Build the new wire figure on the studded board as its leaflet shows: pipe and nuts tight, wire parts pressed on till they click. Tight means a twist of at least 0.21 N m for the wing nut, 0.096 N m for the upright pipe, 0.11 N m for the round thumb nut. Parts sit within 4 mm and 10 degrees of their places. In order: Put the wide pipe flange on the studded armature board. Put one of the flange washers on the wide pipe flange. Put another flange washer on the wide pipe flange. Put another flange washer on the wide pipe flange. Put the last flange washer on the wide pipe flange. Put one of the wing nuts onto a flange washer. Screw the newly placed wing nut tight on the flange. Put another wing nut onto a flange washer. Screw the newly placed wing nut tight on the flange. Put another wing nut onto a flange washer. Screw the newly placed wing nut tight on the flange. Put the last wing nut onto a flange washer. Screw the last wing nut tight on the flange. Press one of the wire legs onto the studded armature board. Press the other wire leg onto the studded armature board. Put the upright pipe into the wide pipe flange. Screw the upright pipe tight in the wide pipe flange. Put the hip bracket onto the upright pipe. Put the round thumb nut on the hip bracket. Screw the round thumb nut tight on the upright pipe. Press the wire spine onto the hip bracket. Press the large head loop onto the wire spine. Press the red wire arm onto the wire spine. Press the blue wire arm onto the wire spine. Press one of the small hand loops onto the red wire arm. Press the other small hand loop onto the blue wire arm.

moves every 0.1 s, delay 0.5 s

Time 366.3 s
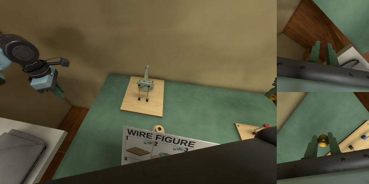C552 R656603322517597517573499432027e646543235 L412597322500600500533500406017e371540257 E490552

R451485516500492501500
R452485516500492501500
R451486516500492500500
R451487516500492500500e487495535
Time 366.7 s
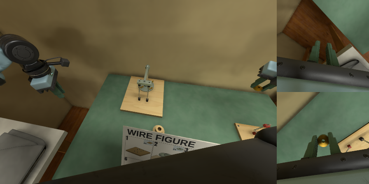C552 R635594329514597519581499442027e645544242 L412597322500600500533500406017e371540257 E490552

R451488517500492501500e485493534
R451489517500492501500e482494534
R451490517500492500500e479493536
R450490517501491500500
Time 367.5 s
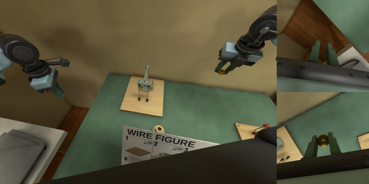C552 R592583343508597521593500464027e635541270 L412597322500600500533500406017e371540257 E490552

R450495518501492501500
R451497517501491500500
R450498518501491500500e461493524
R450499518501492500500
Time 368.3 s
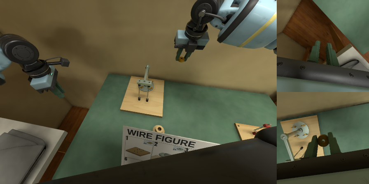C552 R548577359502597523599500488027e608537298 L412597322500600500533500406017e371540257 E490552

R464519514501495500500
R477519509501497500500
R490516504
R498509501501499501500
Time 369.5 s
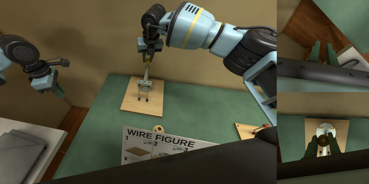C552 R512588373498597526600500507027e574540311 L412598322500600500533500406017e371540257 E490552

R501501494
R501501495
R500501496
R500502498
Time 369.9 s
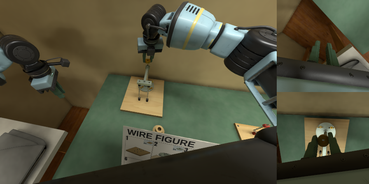C552 R512588371498597526600500507027e574540311 L412598322500600500533500406017e371540257 E490552

R500503500
R500503500
R500503500
R500504500
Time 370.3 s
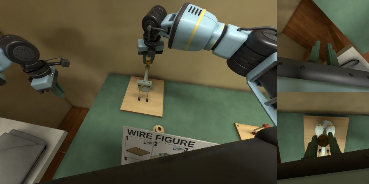C552 R512589369498597526600500507027e576541311 L412598322500600500533500406017e371540257 E490552

R500504500
R500503500
R500503500
R500503500
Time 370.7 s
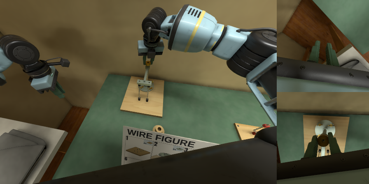C552 R512590369498597526600500507027e577541311 L412598322500600500533500406017e371540257 E490552

R500500500
hold
hold
hold
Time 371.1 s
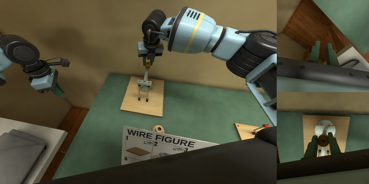C552 R512592369498597526600500507027e577542311 L412598322500600500533500406017e371540257 E490552

hold
hold
R500500500500500500510
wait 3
R500499500
R501493500
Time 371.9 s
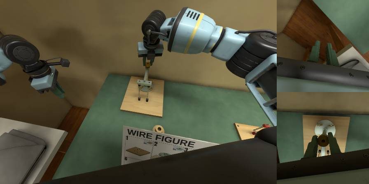C552 R512592369498597526600500507027e576542311 L412598322500600500533500406017e371540257 E490552

R501487500499499500503
R500487498491492498500
R500490495484484496500
R500495495483483496500
R500500496486486498500
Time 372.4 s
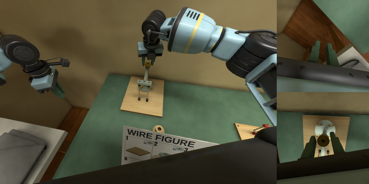C552 R512591369498597526600500507037e576542311 L412598322500600500533500406017e371540257 E490552

R500501498492492499500
R500500500497497499503
R500500500500500500500
hold
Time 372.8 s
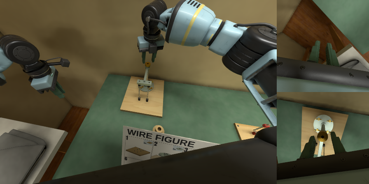C552 R513586367499599510597499523040e572539311 L412598322500600500533500406017e371540257 E490552

hold
hold
R499506500
R499512501
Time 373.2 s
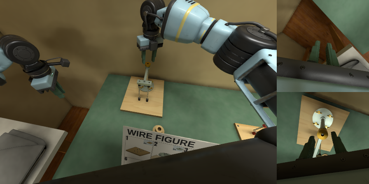C552 R513586367500600499594500533043e566539312 L412598322500600500533500406017e371540257 E490552

R500514501
R500512500
R500507500
hold
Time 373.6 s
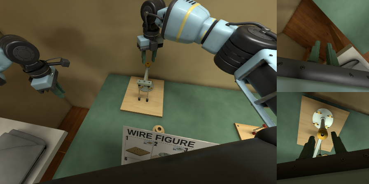C552 R513587367500600500595500532043e566539312 L412598322500600500533500406017e371540257 E490552

hold
R500500500500500500460
R500500500500500500460
R500500500500500500460
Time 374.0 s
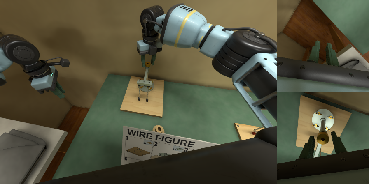C552 R512592367500600500595500532043e566542312 L412598322500600500533500406017e371540257 E490552

hold
hold
R500500500500500500468
hold
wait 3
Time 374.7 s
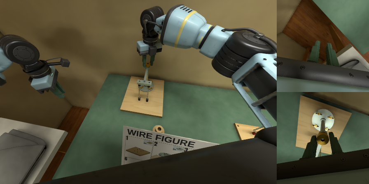C552 R512592367500600500595500532029e566542312 L412598322500600500533500406017e371540257 E490552

R500500500500522500500
R500500500500544500500
R500500500500551500500
R500500500499552500500
R500500500499552500500
R500500500500552500500
R500500500500552500500
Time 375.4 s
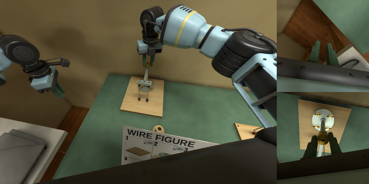C552 R512592367500600500600500509029e566542312 L412598322500600500533500406017e371540257 E490552

R500500500500553500500
R500500500500552499500
R500500500499552500500
R500500500500552500500
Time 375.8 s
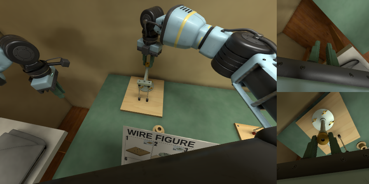C552 R512592367500600500577500436029e566543312 L412598322500600500533500406017e371540257 E490552

R500500500500552500500
R500500500499552500500
R500500500499549500500
R500500500500531500500
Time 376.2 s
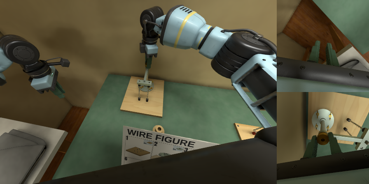C552 R513592367500600500507500400029e566543312 L412598322500600500533500406017e371540257 E490552

hold
hold
hold
R500500500500500500510
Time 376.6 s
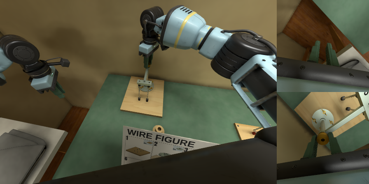C552 R513593367500600500434500424029e566543312 L412598322500600500533500406017e371540257 E490552

R500500500500500500508
hold
hold
R500500500500488500500
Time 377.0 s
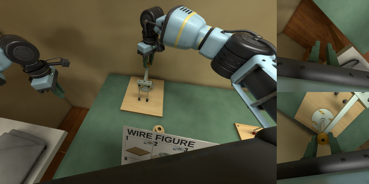C552 R513593367500600500422500437029e566543312 L412598322500600500533500406017e371540257 E490552

R500500501500468500500
R500500501500455500500
R500500500500451500500
R500500500500450500500
R500500500500449500500
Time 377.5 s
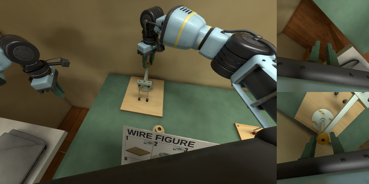C552 R513593367500600500422500437037e566543312 L412598322500600500533500406017e371540257 E490552

R500500500500450500500
R500500500500450500500
R500500500500450500500
R500499500500450500500
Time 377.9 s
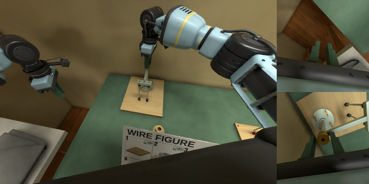C552 R513593367500600500471500404037e566543312 L412598322500600500533500406017e371540257 E490552

R500499500500450500500
R500500500500450500500
R500500500500450500500
R500500500500450500500
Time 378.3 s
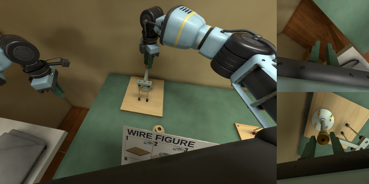C552 R513593367500600500546500411037e566543312 L412598322500600500533500406017e371540257 E490552

R500500500500450500500
R500500500500450500500
R500500500500461500463
R500500500500482500500
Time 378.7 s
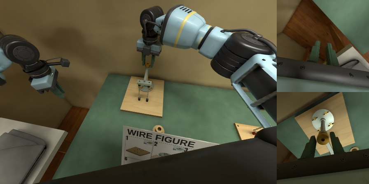C552 R513592367500600500595500468037e566543312 L412598322500600500533500406017e371540257 E490552

hold
hold
R500500500500512500500
R500500500500532500500
